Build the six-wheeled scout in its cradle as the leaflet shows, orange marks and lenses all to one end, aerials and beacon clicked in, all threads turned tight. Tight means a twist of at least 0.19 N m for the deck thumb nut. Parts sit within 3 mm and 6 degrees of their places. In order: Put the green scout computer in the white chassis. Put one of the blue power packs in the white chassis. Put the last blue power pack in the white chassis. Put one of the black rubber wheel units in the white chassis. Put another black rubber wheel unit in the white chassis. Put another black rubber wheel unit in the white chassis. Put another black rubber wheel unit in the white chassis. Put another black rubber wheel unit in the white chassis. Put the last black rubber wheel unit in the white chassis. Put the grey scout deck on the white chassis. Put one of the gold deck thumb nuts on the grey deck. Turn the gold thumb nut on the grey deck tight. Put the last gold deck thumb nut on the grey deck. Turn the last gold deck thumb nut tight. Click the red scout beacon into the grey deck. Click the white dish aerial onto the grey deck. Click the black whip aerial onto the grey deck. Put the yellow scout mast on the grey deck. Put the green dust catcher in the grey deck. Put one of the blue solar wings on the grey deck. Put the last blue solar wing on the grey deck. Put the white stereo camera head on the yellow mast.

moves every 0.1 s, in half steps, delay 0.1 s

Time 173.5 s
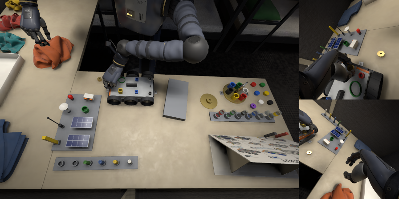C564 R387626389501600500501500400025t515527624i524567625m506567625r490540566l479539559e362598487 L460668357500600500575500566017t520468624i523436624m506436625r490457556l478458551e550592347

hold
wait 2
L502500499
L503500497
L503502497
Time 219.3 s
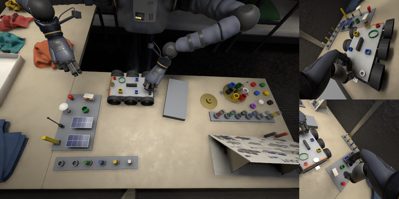C564 R430626348500600501542500409025t515527624i524567625m506567625r490540566l479539559e367598427 L513668356499600501551500586028t515474624i524433625m506432625r490457556l478458551e599585380

L496500498499402498500t500502500m500498501r500502507l501502506e428520458
L497500500500402497500l500500504
L498500501502402499500t500501500i500499500r500500504l500501502e407516464
L501502502502404499500r500500502l500500502e411506472
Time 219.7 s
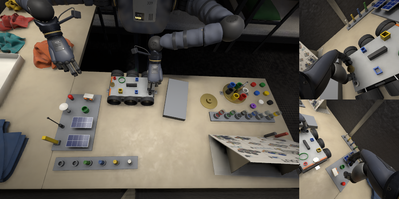C564 R430626348500600501542500409025t515527624i524567625m506567625r490540566l479539559e367598427 L513667356499600500479499598031t515476624i524430626m506430625r490459563l478460556e583589372

L501502502500404497500r500500502e416510478
L498500501500402497500t500495500i500505500m500505500r500501502l501501503
L498500501502402499500e439530488
L500500500502414499500i500505500m500506500e448514493
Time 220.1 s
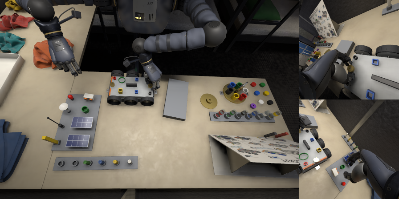C564 R430626348501600501542500409025t515527624i524567625m506567625r490540566l479539559e367598427 L513668356499600500419499558025t515473624i524434626m506433626r490460566l479461559e568594369

L500500500500452500500m500502500
L501500502t501494499i499503499m500503499r500500499l500499499
Lt501489497i499505498m500505497r500500497l501500497
hold
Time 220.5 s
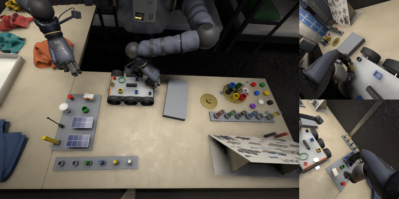C564 R430626348500600501542500409025t515527624i524567625m506567625r490540566l479539559e367598427 L513668356499600500408499540020t515471624i524436625m506436625r490460565l479461558e565594368

Lt501489497i499506499m500505498r500500497l501500497
L500500500499512498500r500500497l500500497
L500500500500548500500r500500497
L500498500500582500500r500500497l500500498e535468508
